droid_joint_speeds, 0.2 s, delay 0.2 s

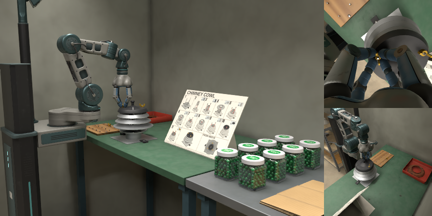R joints 56 -51 -28 136 0 72 78, 344 -153 187, 0 0 -100, 12 -99 0, 17, tips 0 -18 158, 15 0 157, 0 18 159, -16 0 158. Torso joints 582. Base. Camera -610 -1707 437, 61 78 -15, 78 -62 -1

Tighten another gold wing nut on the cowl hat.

[0.00, 0.00, -0.02, -0.06, 0.00, 0.08, 0.00, 0.80, 0.000, 0.000, 0.000, 0.000, 0.000, 0.000, 0.000, 0.000, 0.000, 0.005, 0.000, 0.003, 0.000, 0.000, 0.000, 0.00]
